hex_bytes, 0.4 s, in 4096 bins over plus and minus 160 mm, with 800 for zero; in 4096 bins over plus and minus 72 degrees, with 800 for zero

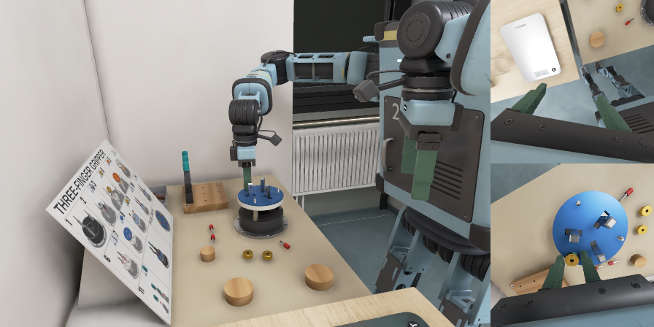R -7 361 850, 0 100 0, 2 0 -100, 31. L 251 192 453, 0 100 0, 30 0 95, 94. Base. Camera 473, -1 33 94, 100 4 0

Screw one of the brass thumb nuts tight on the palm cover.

8047FF808808806283B80800800800800800800246800800800
